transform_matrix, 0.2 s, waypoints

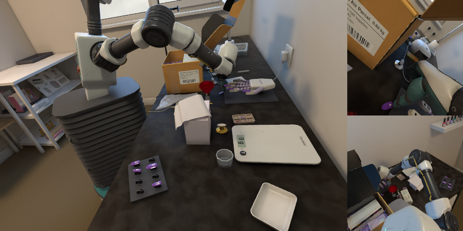R 567 -362 774, 12 6 -99, 47 88 11, 62, tips 15 -6 125, 15 100 126, 6 44 74, -10 40 66, -21 39 60. Base. Camera -5 -1057 1195, 31 78 -55, 87 -46 -16
matrix: -0.874 0.471 0.119 0.567 0.479 0.876 0.056 -0.362 -0.078 0.106 -0.991 0.774; gripper: 0.062; thumb: 0.015 -0.006 0.125; index: 0.015 0.100 0.126; middle: 0.006 0.044 0.074; ring: -0.010 0.040 0.066; little: -0.021 0.039 0.060
base: 0.000 0.000 0.000

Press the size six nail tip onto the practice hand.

matrix: -0.863 0.496 0.098 0.562 0.503 0.861 0.069 -0.362 -0.050 0.109 -0.993 0.774; thumb: 0.015 -0.005 0.125; middle: 0.006 0.044 0.075; ring: -0.010 0.040 0.067
